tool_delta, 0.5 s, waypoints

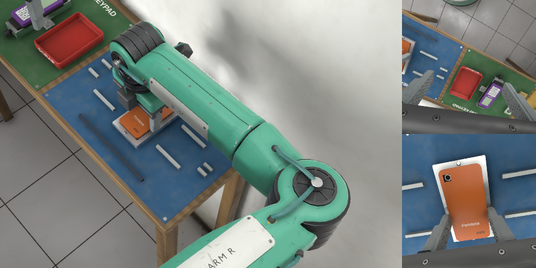R -63 889 545, 1 100 1, 69 0 -72, 57. L -288 686 627, 0 100 0, -88 0 48, 110. Camera 919, 5 87 49, 100 -6 0

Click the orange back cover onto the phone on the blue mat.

R500500509500500500494 L500500500500500500500
